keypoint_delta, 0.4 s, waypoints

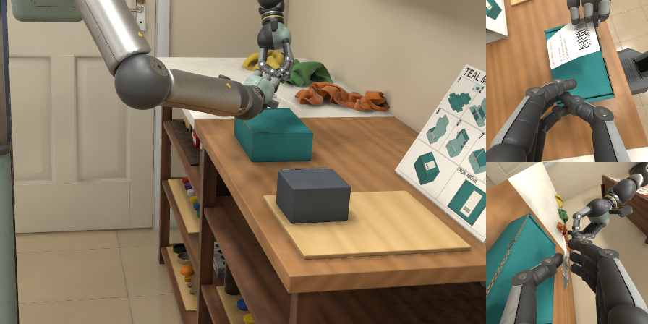R 73 449 1908, 20 10 97, 32 -95 3, 8, tips 0 -14 143, 23 10 146, 0 12 145, -23 11 146. L 114 443 2047, 11 85 -52, -98 17 6, 0, tips 0 -1 139, 23 5 142, 0 -11 147, -23 5 142. Base. Camera 1489, 2 32 95, 100 -5 0

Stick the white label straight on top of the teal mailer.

R500500500499506500502496500t500498503i500504501m500502501r500503501 L500500500t500509504i500490505m500502500r500491504 B500500500
